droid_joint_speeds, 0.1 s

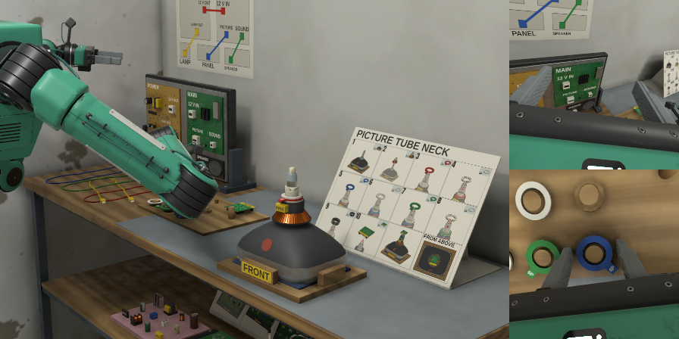R joints 45 35 -70 113 -143 87 64, 530 -115 27, 32 3 -95, 9 -100 -1, 59. L joints 21 17 15 136 -126 76 -11, 556 260 397, 85 -52 -10, -52 -85 -2, 110. Torso joints 655. Base. Camera -538 -1754 637, 61 76 -25, 78 -62 0

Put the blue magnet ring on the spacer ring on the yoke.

[-0.01, 0.01, 0.01, 0.00, -0.01, -0.04, 0.00, 0.83, 0.00, 0.00, 0.00, 0.00, 0.00, 0.00, 0.00, 0.00, 0.000, 0.000, 0.000, 0.00]
